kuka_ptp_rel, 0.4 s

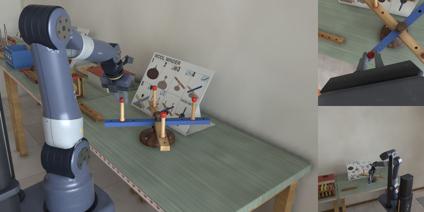R joints -23 0 107 -1 47 2, 410 146 181, 40 16 -90, 36 -93 0, 20. Torso joints 391. Base. Camera -358 -704 625, 70 60 -38, 66 -75 3

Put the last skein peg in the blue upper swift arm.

PTP_REL {A1 -0.15, A2 0.05, A3 0.40, A4 -0.10, A5 -0.45, A6 0.21}
GRIP(9.4)
